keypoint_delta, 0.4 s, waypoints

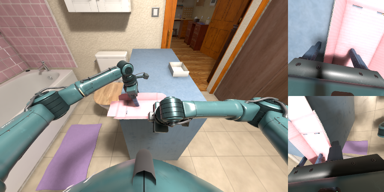R 49 405 273, -14 89 43, -4 43 -90, 0. L -40 411 435, 22 97 7, 3 7 -100, 85. Base. Head 0 42. Camera 1289, 0 67 74, 100 0 0

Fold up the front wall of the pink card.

R500486540499499500499499500 L501513497496502499496499508 B500501500
